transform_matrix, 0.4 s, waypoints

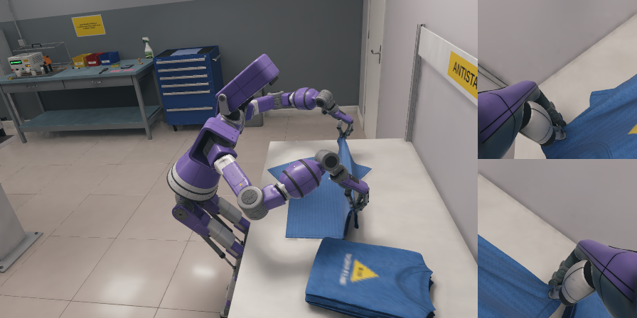R 600 -310 143, 0 -1 -100, 100 0 0, 0, tips 16 36 125, 21 51 126, 6 50 125, -13 47 121. L 602 297 142, 0 0 -100, -100 1 0, 0, tips 15 -37 125, 21 -51 126, 5 -51 126, -12 -47 122. Base. Camera 466 -1424 939, -22 86 -46, 98 18 -11
right matrix: 0.003 1.000 -0.004 0.600 1.000 -0.003 -0.007 -0.310 -0.007 -0.004 -1.000 0.143; gripper: 0.000; thumb: 0.016 0.036 0.125; index: 0.021 0.051 0.126; middle: 0.006 0.050 0.125; ring: -0.013 0.047 0.121
left matrix: -0.008 -1.000 -0.002 0.602 -1.000 0.008 0.002 0.297 -0.002 0.002 -1.000 0.142; gripper: 0.000; thumb: 0.015 -0.037 0.125; index: 0.021 -0.051 0.126; middle: 0.005 -0.051 0.126; ring: -0.012 -0.047 0.122
base: 0.000 0.000 0.000

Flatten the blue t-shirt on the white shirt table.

right matrix: 0.003 1.000 -0.004 0.510 1.000 -0.003 -0.007 -0.311 -0.007 -0.004 -1.000 0.225; thumb: 0.022 0.081 0.098; index: 0.018 0.023 0.111; middle: 0.005 0.038 0.117; ring: -0.012 0.048 0.121
left matrix: -0.009 -1.000 -0.008 0.512 -1.000 0.009 0.001 0.298 -0.001 0.008 -1.000 0.224; thumb: 0.022 -0.081 0.098; index: 0.018 -0.024 0.111; middle: 0.005 -0.036 0.118
